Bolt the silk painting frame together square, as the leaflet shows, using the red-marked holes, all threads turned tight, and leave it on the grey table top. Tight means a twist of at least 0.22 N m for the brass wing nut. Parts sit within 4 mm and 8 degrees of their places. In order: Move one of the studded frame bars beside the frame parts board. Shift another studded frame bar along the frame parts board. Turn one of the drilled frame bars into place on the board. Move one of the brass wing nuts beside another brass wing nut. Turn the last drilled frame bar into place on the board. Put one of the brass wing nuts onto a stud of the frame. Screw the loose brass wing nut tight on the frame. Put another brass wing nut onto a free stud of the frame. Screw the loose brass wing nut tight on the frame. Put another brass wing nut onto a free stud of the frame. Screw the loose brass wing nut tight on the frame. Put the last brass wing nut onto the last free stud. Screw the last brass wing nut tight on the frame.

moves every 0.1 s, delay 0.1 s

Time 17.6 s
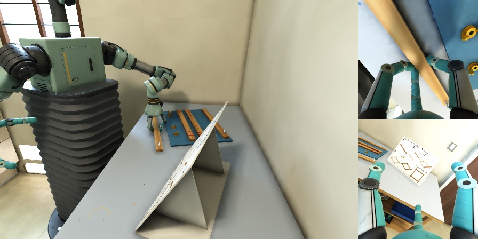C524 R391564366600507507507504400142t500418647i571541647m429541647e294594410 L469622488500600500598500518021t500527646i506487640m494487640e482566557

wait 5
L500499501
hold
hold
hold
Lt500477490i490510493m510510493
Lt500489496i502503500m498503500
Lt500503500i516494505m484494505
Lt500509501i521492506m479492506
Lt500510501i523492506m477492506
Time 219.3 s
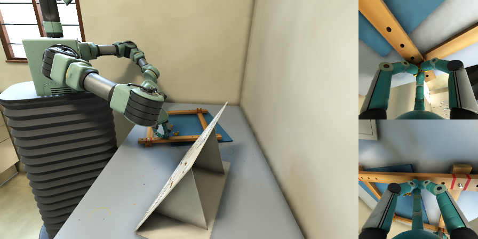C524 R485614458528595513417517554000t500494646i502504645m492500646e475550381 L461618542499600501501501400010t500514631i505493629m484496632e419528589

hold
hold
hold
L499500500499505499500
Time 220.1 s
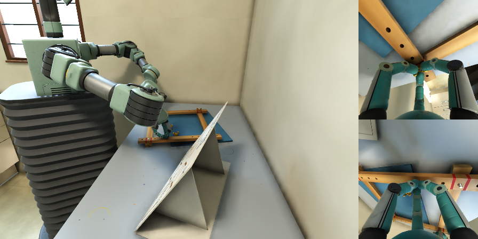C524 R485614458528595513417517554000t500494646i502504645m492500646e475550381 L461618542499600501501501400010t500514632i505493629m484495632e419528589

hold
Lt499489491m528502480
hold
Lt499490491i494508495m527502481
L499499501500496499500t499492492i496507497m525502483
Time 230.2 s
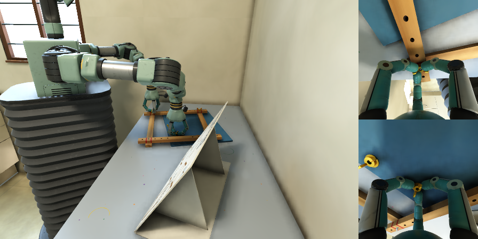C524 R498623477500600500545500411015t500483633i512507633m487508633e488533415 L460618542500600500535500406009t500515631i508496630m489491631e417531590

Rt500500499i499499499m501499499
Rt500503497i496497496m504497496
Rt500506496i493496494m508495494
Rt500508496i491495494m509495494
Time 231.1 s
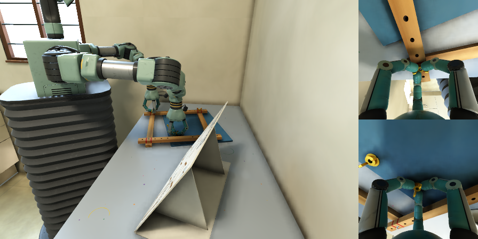C524 R498622477500600500545500411015t500483633i512507633m487508632e488532414 L460618542500600500535500406009t500515631i508496630m489491631e417531590

R489464494500481500500
R483476490500463500500
R477488486500447500500e498482493
R474496484500438500500e498485493
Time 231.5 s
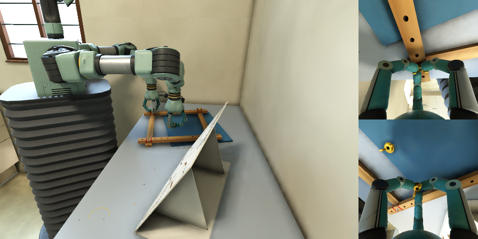C524 R494610475500600500567500426015t500483633i512507633m487508632e487522410 L460618542500600500535500406009t500515631i508496630m489491631e417531590

R472500483500435500500e498485494
R470502482500433500500e497488493
R469502481500433500500
R469502481500433500500e497493491
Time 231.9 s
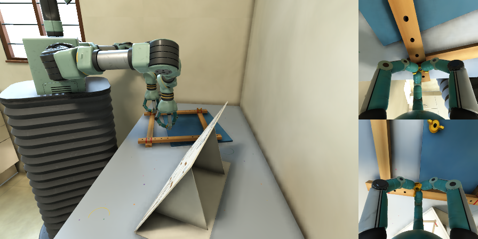C524 R485610469500600500600500491015t500483633i512507633m487508632e486517407 L460618542500600500535500406010t500515631i508496630m489491632e418531590

R470501481499433500500e497498492
R469502482499433500500e498502491
R470502482499433500500e498504491
R470502482500434500500
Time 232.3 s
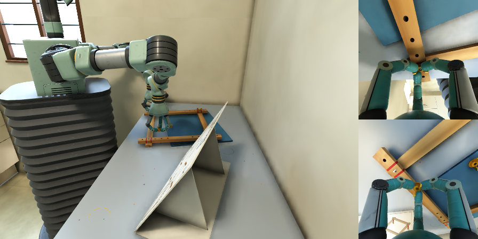C524 R477611464500600500584500555015t500483633i512507633m487508632e486516404 L460618542500600500535500406010t500515631i508496630m489491632e418531590

R473502484500440501500
R477501487500450501500
R483500491499464500500
hold
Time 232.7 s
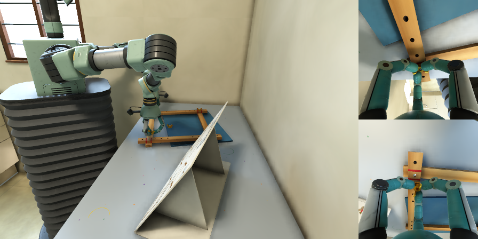C524 R467612458500600500524500597015t500483633i512507633m487508632e485514402 L460618542500600500535500406010t500515631i508496630m489491632e418531590

R495499498500491500500
hold
hold
hold
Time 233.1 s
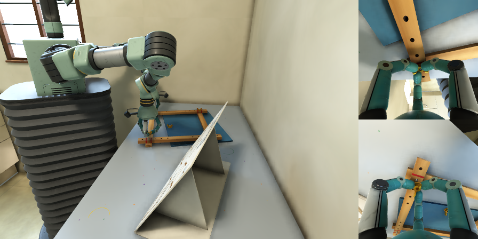C524 R466612457500600500511500599015t500483633i512507633m487508632e485514402 L460618542500600500535500406010t500515631i508496630m489491632e418531590

hold
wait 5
R498504499496500500500
R498509499494500500500
R498511499494500500500
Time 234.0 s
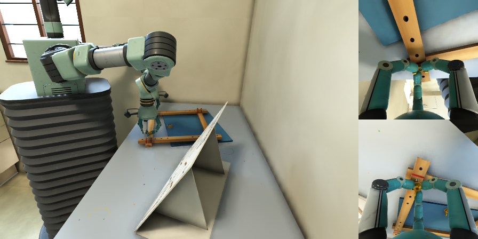C524 R466613457500600499511501599015t500483633i512507633m487508632e485514403 L460618542500600500535500406010t500515631i508496630m489491632e418531590

R499510500496500500500
R499508499
R499507499
hold
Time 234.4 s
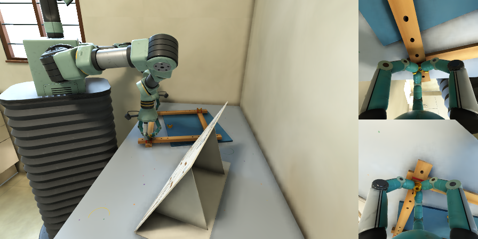C524 R466616457499600494511506599015t500483633i512507633m487508632e486516408 L460618542500600500535500406010t500515631i508496630m489491632e418531590

hold
hold
hold
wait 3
R500500500500524500500
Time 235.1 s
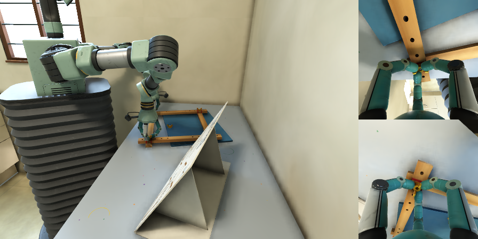C524 R466617457499600494511506599015t500483633i512507633m487508632e487517408 L460618542500600500535500406010t500515631i508496630m489492632e418531590

R500500500500549500500
R500500499500568500500
R500500499501575500500t500508495i489497493m507494495
R500500499500577499500
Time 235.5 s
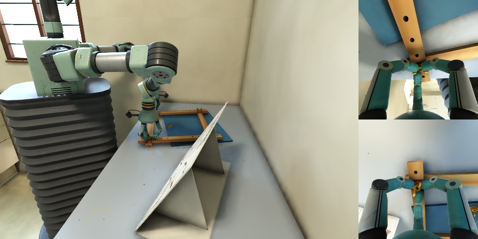C524 R466617457496600495559506581015t500483633i512506633m488508632e486521404 L460618542500600500535500406010t500515631i508496630m489491632e418531590

R500500499500578499500
R500500498500578499500
R500500498500578499500
R499500498500578499500
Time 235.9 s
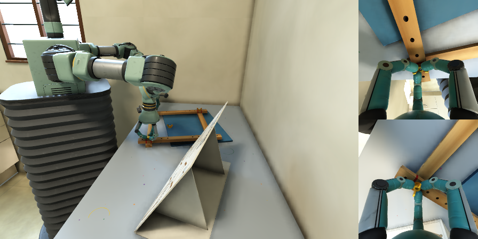C524 R466617456495600499600505507015t500483633i512506632m487508632e484529396 L460618542500600500535500406010t500515631i508496630m489492632e418531590

R499500498500578499500
R499500498500578499500
R498500498499578499500
R498500498499577500500e494519492
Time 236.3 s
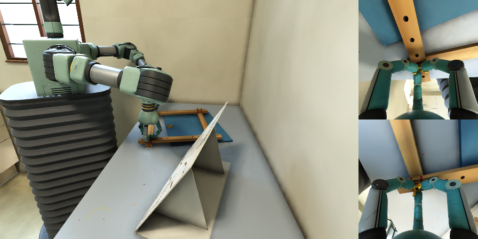C524 R466617456497600503569504428015t500483633i512507632m487508633e481537389 L460618542500600500535500406010t500515631i508496630m489492632e418531590

R498500499499578500500
R498500499499578500500
R497500499499578500500
R497500499499578500500
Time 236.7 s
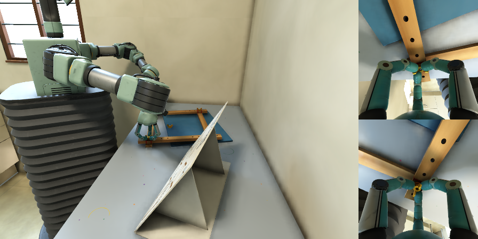C524 R466618456500600503478503403015t500483632i512507632m487508633e479545387 L460618542500600500535500406010t500515631i508496630m489492632e418531590

R497500500499578500500
R497500500499578500500
R497500500499577501500
R498500501499577501500
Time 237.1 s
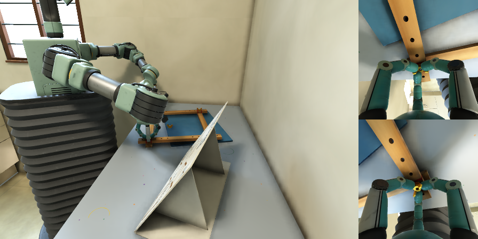C524 R466618456502600502416502446015t500483632i512507633m487508633e478551386 L460618542500600500535500406010t500515631i508496630m489492632e418531590

R498500501500577501500
R498500501500578501500
R498500501500578501500
R499500501500578501500t500507496i490495493m509493493
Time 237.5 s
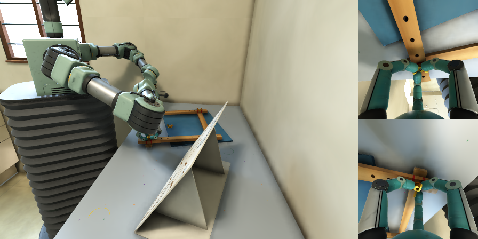C524 R465618456501600500408501540015t500483632i512507633m487508633e474560387 L460618542500600500535500406010t500515631i508496630m489492632e418531590

R499500501500573501500
R499500501500553501500
R499500500500530500500
hold
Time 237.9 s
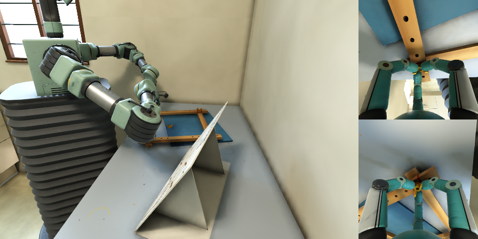C524 R465618456500600500450500586015t500483632i512507633m487508633e472566387 L460618542500600500535500406010t500515631i508496630m489492632e418531590

hold
hold
hold
R499499500
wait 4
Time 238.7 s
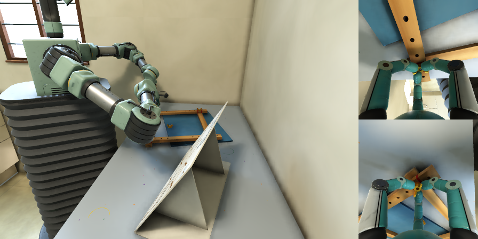C524 R465618456501600500455500589015t500483632i512507633m487508633e472567387 L460618542500600500535500406010t500515631i508496630m488492632e418531590

hold
Lt501492493i491496495m509516489
hold
Rt500504498i493497495m506495496
Rt500501500i498499499m502498499
Rt500499500i501500500m499500500
Rt500497500i502501500m498501500
R499499500t500496500i504502500m496502500
Rt500495500i505503500m495503500
Rt500489501i512507500m489506500
Rt500491501
hold
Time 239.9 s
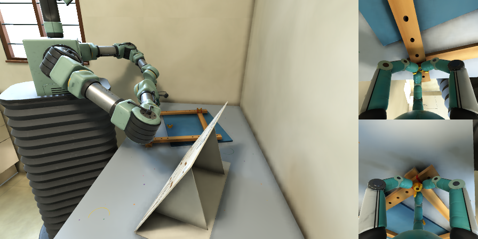C524 R465618456500600500455500589032t500474633i520511633m480512633e472567387 L460618542500600500535500406010t500515631i508496630m488492632e418531590

Rt500499500m497501500
R499499500500494500500t500500499
R499499500500473500500e508483500
R499500499500450500500
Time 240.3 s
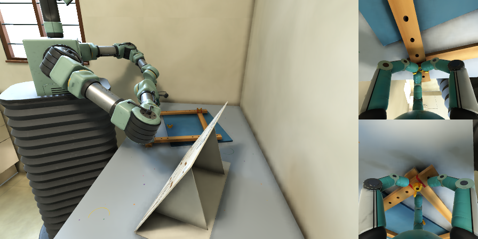C524 R465618456500600500454500589042t500471633i525515633m475515633e472567387 L460618542500600500534500406010t500515631i508496630m488492632e418531590

R499499499500434500500
R498499499500427500500
R498498499500424500500
R499498499500423500500
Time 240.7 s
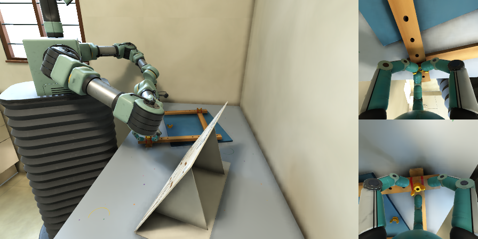C524 R465618456500600500410500543042t500471632i525515633m475514633e475559387 L460618542500600500535500406010t500515631i508496630m488492632e418531590

R500498499500423500500
R500498499500424500500
R500498499500424500500
R500498499500424500500
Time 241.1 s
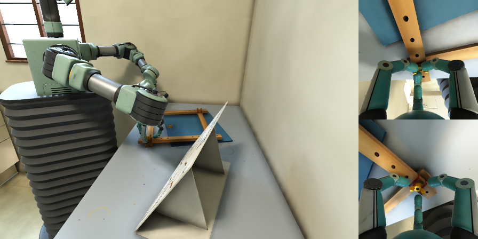C524 R465618456500600500409500458042t500471632i525515633m475514633e478551387 L460618542500600500534500406010t500515631i508496630m488492632e418531590

R500498500500423500500
R500499500500423500500
R500499500500423500500
R499498500500424500500e508474509
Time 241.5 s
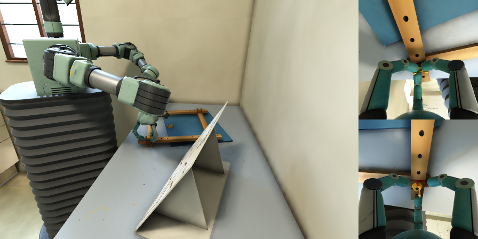C524 R466618456500600500474500403042t500471632i525515633m475514633e480544388 L460618542500600500534500406010t500515631i508496630m488492632e418531590

R499498501500424500500
R499498501500424500500
R499498501500424500500e505482510
R500498500500425500500
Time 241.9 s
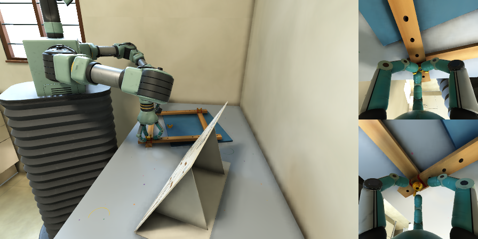C524 R466618456500600500557500418042t500471632i525515633m475514633e482536392 L460618542500600500534500406010t500515631i508496630m488492632e418531590

R499498500500425500500
R499498501500425500500
R499498501500424500500
R499498501500424500500
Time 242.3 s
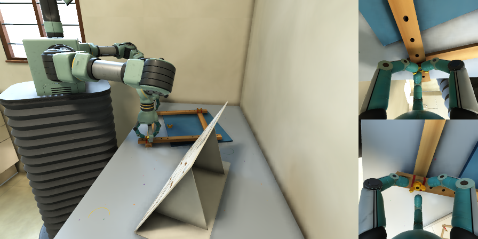C524 R466617456500600500599500490042t500471632i525515633m475514633e484530394 L460618542500600501535500406010t500515631i508496630m488492632e418531590

R499498501500423500500
R498498500500427500500
R498498500500448500500
R498499500500471500500
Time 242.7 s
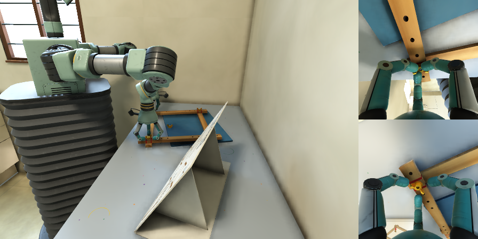C524 R466617456500600500572500569042t500471632i525515633m475514633e485522399 L460618542500600500535500406010t500515631i508496630m488492632e418531590

hold
R499499500
hold
hold
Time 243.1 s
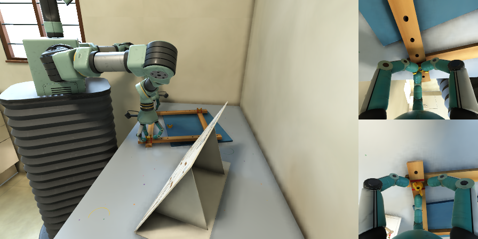C524 R466617456500600500553500585042t500471632i525515633m475514633e485520401 L460618542500600500534500406010t500515631i508496630m488492632e418531590

Rt500506501i495497500m504498500
hold
Rt500505500m504498500
Rt500503500i495497500m504497500
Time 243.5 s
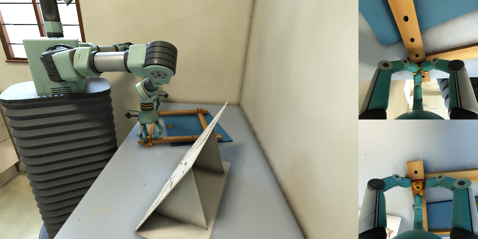C524 R466617456500600500553500585034t500476633i522513633m478513633e485520401 L460618542500600500534500406010t500515631i508496630m488492632e418531590

Rt500503500i495497500m504497500
Ri495497500m504497500
Rt500503500i495497500m505498500
Rt500504500i495497500m505498500
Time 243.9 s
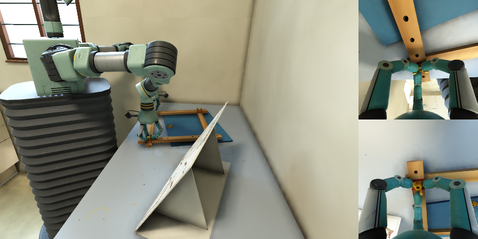C524 R466617456500600500553500585024t500479633i516510633m482510633e485520401 L460618542500600500535500406010t500515631i508496630m488492632e418531590

Rt500504500i495497500m505498500
Rt500504500i495497500m504497500
Rt500505499i499499499m502499500
Rt500505499m500500499
Rt500506499
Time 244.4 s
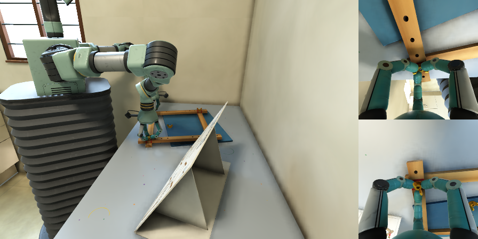C524 R466617456500600500553500585015t500485634i514508634m486508633e485520401 L460618542500600500535500406010t500515631i508496630m488492632e418531590

Rt500506499
Rt500502498i497498498m502499499
Rt500503496i493495495m505497497
Rt500506495i490493493m508495495
Ri490494493m507496496
R499499501500513500500t500506497i492495495m505498498e499511496
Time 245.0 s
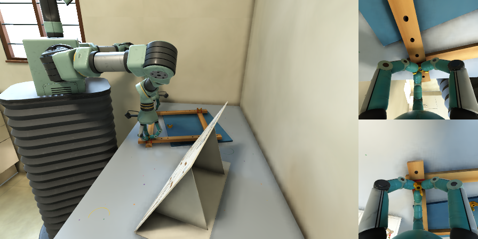C524 R466617456500600500553500585014t500485633i514508633m488506631e485520401 L460618542500600500535500406010t500515631i508496630m488492632e418531590

R499499500500536500500t500506496i491495494m505498497
R499499500500558500500t500507495i490494493m506498496
R499499500500571500500t500508495i489494492m507497495
R499499500499576500500
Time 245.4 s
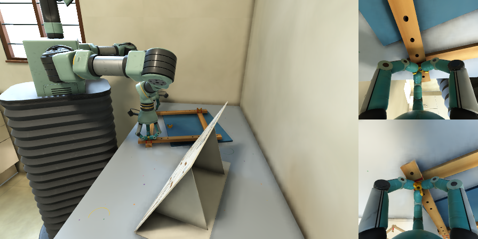C524 R466617456499600500588501547013t500485633i514508633m489506632e484527396 L460618542500600501535500406010t500515631i508496630m488492632e417531590

R499499500499577499500
R499499499499576499500
R499499499500575499500
R499499499500575500500e495519491
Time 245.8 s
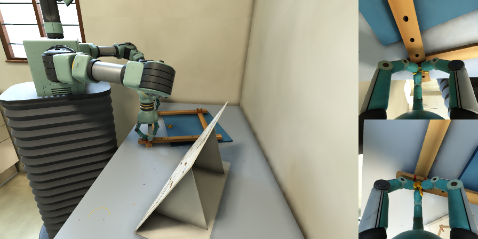C524 R466617456500600500596500474013t500485633i514508633m489506632e483533393 L460618542500600500535500406010t500515631i508496630m488492632e417531590

R499499499500575500500
R499499499500576500500
R498499499500577500500
R497499500500577500500
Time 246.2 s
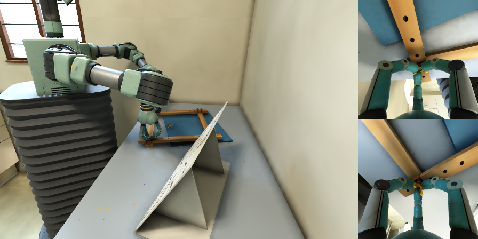C524 R466617456500600500543500410013t500485633i514508633m489506632e482539390 L460618542500600500535500406010t500515631i508496630m488492632e418531590

R497499500500577501500
R498499500500577501500t500507495i490493493
R498499499500577501500
R498499500499577500500
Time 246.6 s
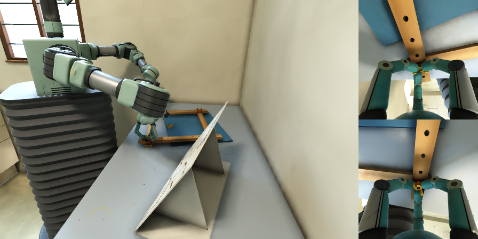C524 R466617456500600501458501409013t500485633i514508633m489506632e479547388 L460618542500600500534500406010t500515631i508496630m488492632e418531590

R498499500499577500500
R497499500500577500500
R498499500500577500500
R498499500500577500500
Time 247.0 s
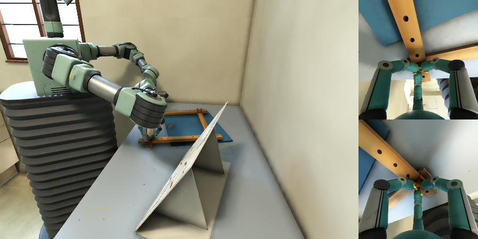C524 R466617456501600500403501474013t500485633i514508633m489506632e477554387 L460618542500600500534500406010t500516631i508496630m488492632e418531590

R498499500500577500500 L499499501
R498499501500576500500
R498499501501576500500
R499499501501566500500
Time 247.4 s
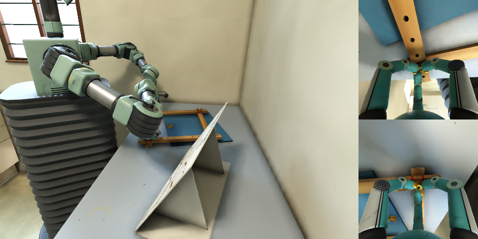C524 R466617456500600500418500558013t500485633i514508633m489506632e474562387 L460618542500600500534500406010t500515631i508496630m488492632e418531590

R499498500500543500500
R499498500500521500500e499503501
Rt500505498i492494495m504499497
hold
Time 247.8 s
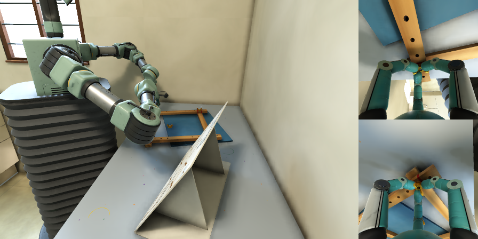C524 R466617456500600500454500589013t500485633i514508633m489506632e471567387 L460618542500600500534500406010t500515631i508496630m488492632e418531590

Ri491494494
hold
Rt500504498i493495495
R499499501t500501499i497498498m501500499
Rt500499500i501500500m499500500
Rt500498500i502501500m498501500
Rt500496500i503502500m497502500
Rt500495500i504503500m496503500
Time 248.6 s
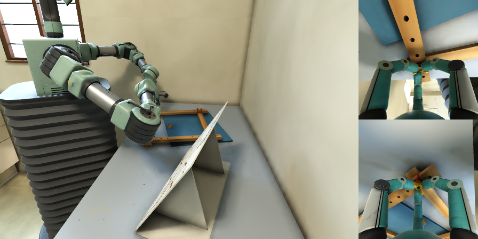C524 R466617456500600500455500589015t500484633i515508634m488507632e472567387 L460618542500600500534500406010t500515631i508496630m488492632e418531590

Rt500488500i509505500m490506501
Rt500487501i509505499m489506501
Rt500491500
Rt500497499i503502499
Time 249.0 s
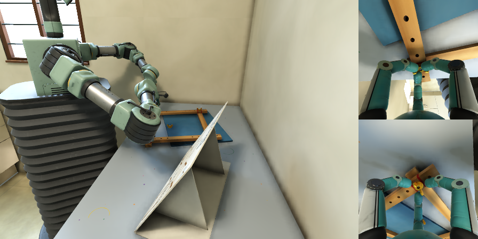C524 R466617456500600500455500589034t500473633i522512634m480512632e472567387 L460618542500600500534500406010t500515631i508496630m488492632e418531590

R499498500500497500500
R499498500500478500500e507486500
R499499500500455500500t500501500
R498499500500436500500
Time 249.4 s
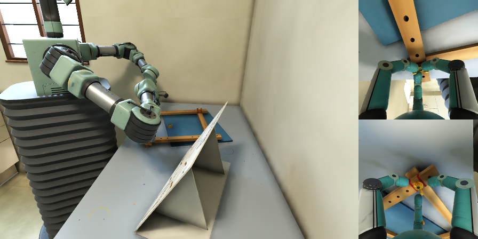C524 R466617456500600500449500586042t500470632i525514633m476514633e472566387 L460618542500600500534500406010t500515631i508496630m488492632e418531590

R498499499500428500500
R498498499500425500500
R498498499500424500500
R498498500500424500500
